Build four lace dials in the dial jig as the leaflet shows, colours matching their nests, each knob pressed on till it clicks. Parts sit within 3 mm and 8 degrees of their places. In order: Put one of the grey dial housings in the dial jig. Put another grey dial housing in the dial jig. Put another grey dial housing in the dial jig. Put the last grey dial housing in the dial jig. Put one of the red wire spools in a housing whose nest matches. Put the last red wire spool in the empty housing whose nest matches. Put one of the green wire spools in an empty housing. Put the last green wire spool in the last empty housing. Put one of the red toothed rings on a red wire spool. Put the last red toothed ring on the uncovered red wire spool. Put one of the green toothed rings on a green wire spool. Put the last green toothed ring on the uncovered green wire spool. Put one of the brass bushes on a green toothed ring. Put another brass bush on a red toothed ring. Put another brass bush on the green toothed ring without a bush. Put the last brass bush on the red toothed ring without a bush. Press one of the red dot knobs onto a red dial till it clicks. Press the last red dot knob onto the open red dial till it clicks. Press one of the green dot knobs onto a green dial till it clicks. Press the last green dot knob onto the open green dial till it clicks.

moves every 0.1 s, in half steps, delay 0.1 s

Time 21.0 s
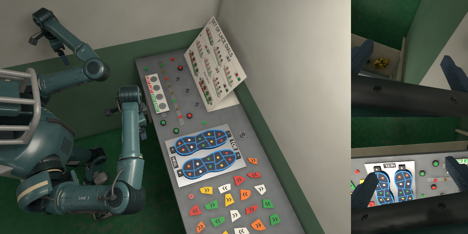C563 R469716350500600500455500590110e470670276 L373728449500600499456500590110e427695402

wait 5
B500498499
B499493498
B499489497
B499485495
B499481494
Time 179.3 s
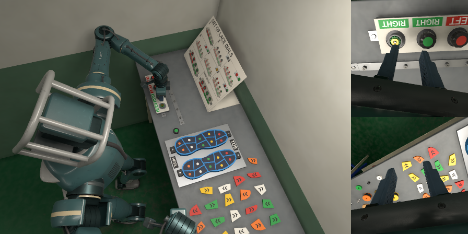C563 R507715256500600500497500600044e465684199 L491772417500600500497500600039e428707456

L544502407e601552482
L543508408498500499500
L543514410
L542522412
L541526418
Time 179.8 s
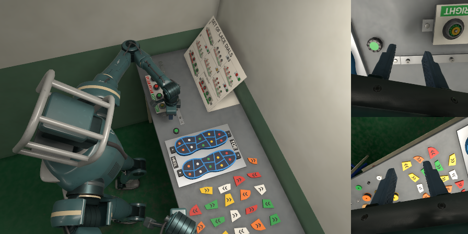C563 R507715257500600500497500600044e465683199 L503774391499600500497500600044e456723450

L528522439
L517516463
L507508483
hold
L500502500
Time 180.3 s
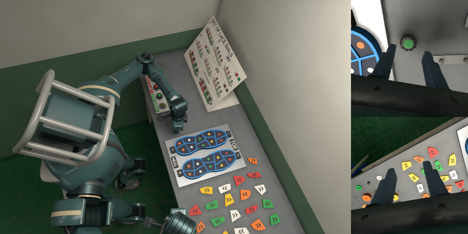C563 R507715257500600500496500600044e465683199 L509779377499600500497500600044e470730440

hold
hold
hold
L498510499500500500497
L496520499501500498500
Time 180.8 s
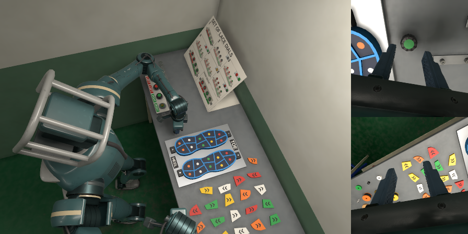C563 R507715257500600500497500600044e465683199 L509779377499600499497501600043e470730440

L496530499
L498534499
L500528500
L500518500
L500512500
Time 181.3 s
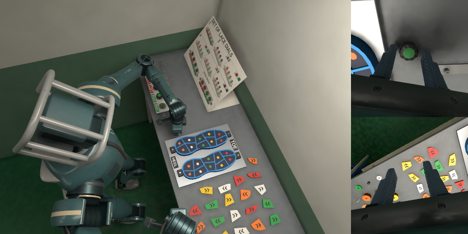C563 R507715257500600500497500600044e465683199 L509787376500600500497500600041e468733440

L500510500
L500506500
hold
hold
L500500500500500500477
hold
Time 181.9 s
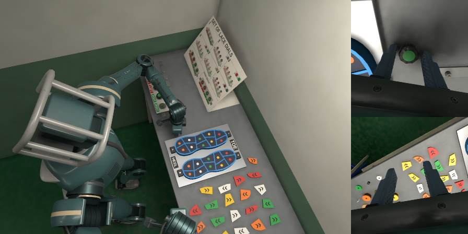C563 R507715257500600500497500600044e465683199 L509789376500600500497500600041e468734440

hold
hold
hold
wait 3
L500488500
L498472501
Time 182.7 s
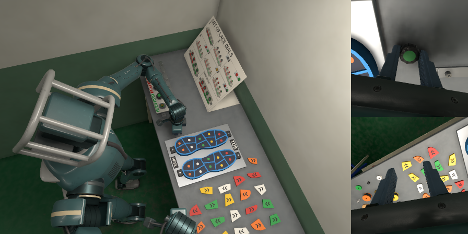C563 R507715257500600500497500600044e465683199 L509789377500600500497500600031e468734440

L491456518
L484448541
L475454564
L469466576
L466476582
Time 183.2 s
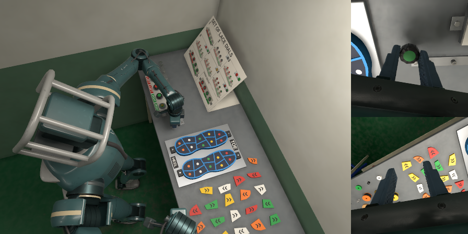C563 R507715257500600500496500600044e465683199 L505778385500600500497501600031e461727446

L465484584502500501500
L468492582
L469498576
L477502556
L487504536
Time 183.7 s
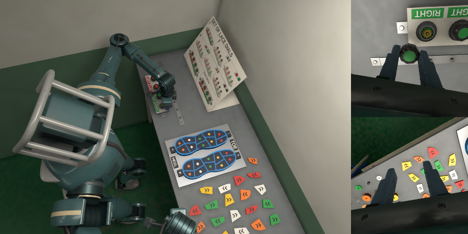C563 R507715257500600500497500600044e465683199 L496774407500600500497500600031e438714456

L495504517
hold
hold
L500500500
L498502499
L492508500
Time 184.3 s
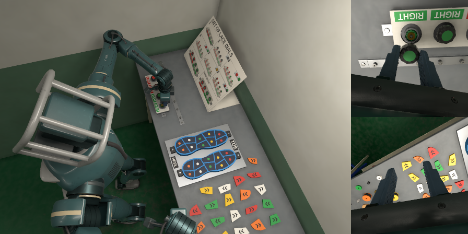C563 R507715257500600500497500600044e465683199 L494774412500600500497500600031e434711456

L484516499
L482522499
L482526499
L490524499
L496520501
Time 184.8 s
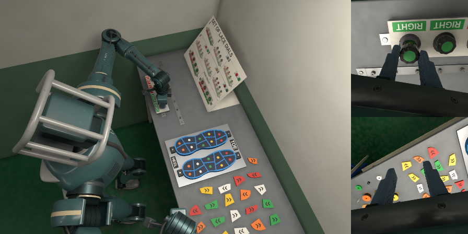C563 R507715257500600500497500600044e465683199 L491779412500600501497499600031e431710456

L500512500
hold
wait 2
L500500500
L500504500
L500512500
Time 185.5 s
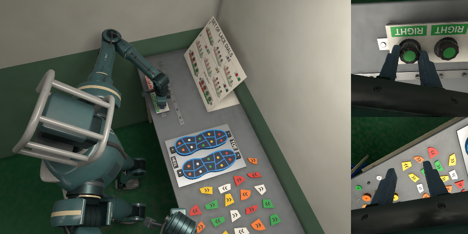C563 R507715257500600500496500600044e465683199 L490782412500600500497500600031e431710456

L500516500
L500518500
L499524502
L500524500
hold
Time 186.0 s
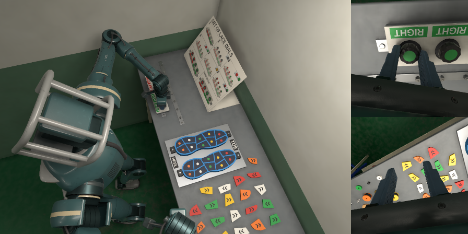C563 R506715256500600500496500600044e465683199 L490784412501600501496499600031e432711456

hold
hold
L499510502
L498502501499500502510
L498502499499500502509
L500500500
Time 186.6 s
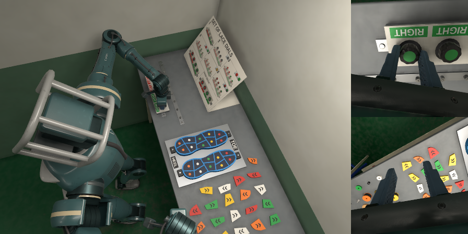C563 R507715256500600500497500600044e465684199 L490784412500600501496499600035e432711456

hold
hold
L500500500
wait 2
L500484500
L498464499500500500505
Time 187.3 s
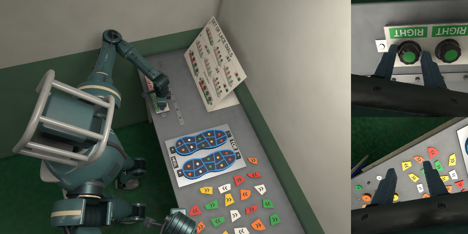C563 R507715257500600500496500600044e465683199 L490784412500600500496500600040e432711456

L488440497
L477420493
L465412490
L462418489
L467440490
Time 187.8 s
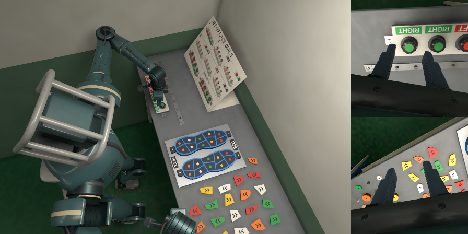C563 R507715257500600500497500600044e465683199 L486766411501600500497500600045e426705456

L479462494
L490482497
hold
hold
hold
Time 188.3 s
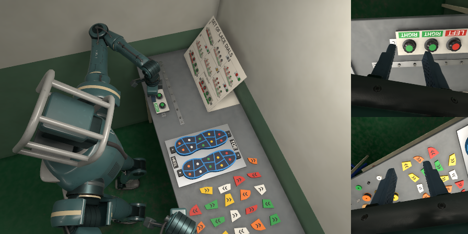C563 R507715257500600500497500600044e465683199 L481756409500600500497500600045e422702456

hold
hold
hold
hold
hold
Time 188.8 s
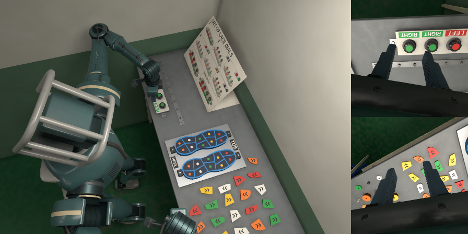C563 R507715257500600500497500600044e465683199 L481756409500600500497500600045e422702456

hold
hold
hold
hold
hold
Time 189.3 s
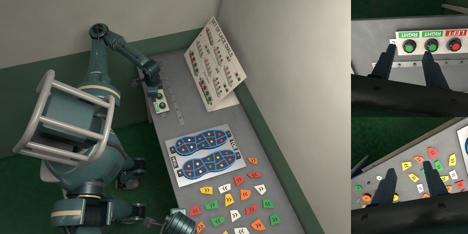C563 R507715257500600500497500600044e465683199 L481756409500600500497500600045e422702456

done
